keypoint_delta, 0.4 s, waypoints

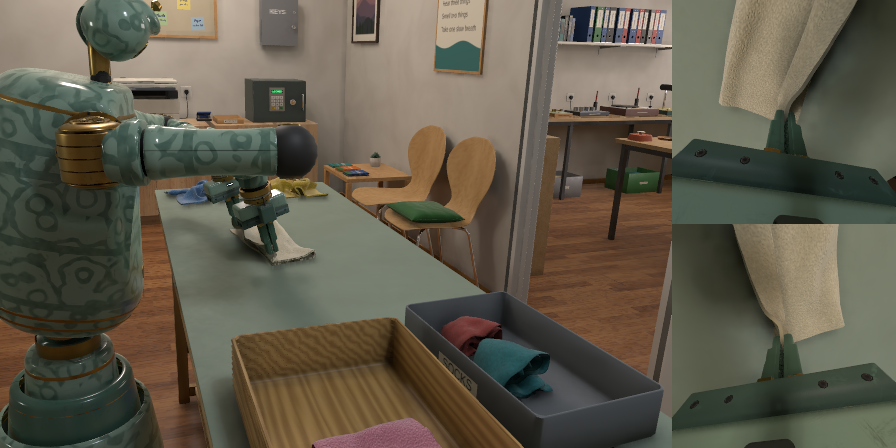R -136 429 1294, 22 96 15, 84 -26 47, 3. L -247 431 1524, 24 96 14, -83 28 -48, 3. Base. Camera 469, 1 28 96, 100 -2 0

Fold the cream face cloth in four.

R512471508505499501498501496 L510476507505498502498501498 B500500500
